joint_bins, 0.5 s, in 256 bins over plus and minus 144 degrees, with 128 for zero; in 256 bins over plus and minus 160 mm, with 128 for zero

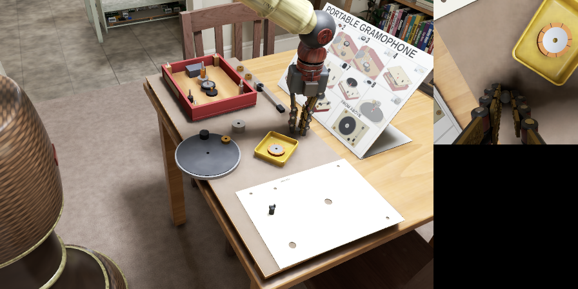R joints 11 66 15 41 0 58 102, 826 -149 52, 0 0 -100, -92 40 0, 14. Torso joints 254. Base. Camera 294 -766 658, 32 69 -65, 91 -42 0

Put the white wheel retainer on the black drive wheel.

127 123 129 132 128 128 127 0 128 128 128 128
